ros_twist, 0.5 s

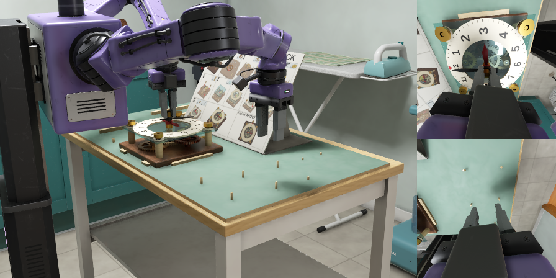R 438 -280 131, 0 0 -100, 32 -95 0, 40. L 302 58 122, 0 0 -100, -100 6 0, 15. Base. Camera -173 -1340 501, 37 88 -30, 92 -40 -2

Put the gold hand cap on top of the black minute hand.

right_twist: {linear: {x: 0.000, y: 0.000, z: 0.000}, angular: {x: 0.00, y: 0.00, z: 0.00}}
right_gripper: {position: 0.040}
left_twist: {linear: {x: -0.001, y: 0.000, z: 0.001}, angular: {x: 0.00, y: 0.00, z: 0.00}}
left_gripper: {position: 0.027}
cmd_vel: {linear: {x: 0.000, y: 0.000}, angular: {z: 0.000}}
